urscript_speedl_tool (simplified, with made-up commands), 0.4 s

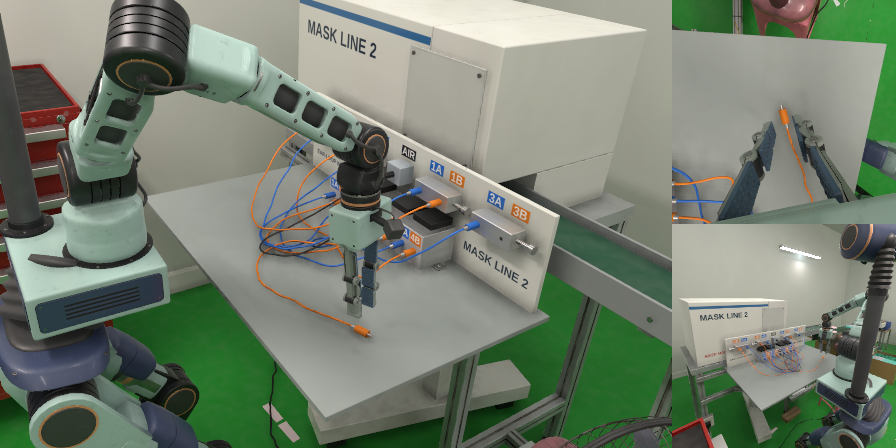R 74 623 879, 8 100 -5, -61 1 -79, 29. Base. Camera 696, 2 48 88, 100 -5 0

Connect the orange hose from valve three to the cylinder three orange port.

speedl(in_tool([-0.009, 0.000, 0.081, 0.00, 0.00, 0.02]), a=5)
rq_move(201)
set_base([0.000, 0.000, 0.000])
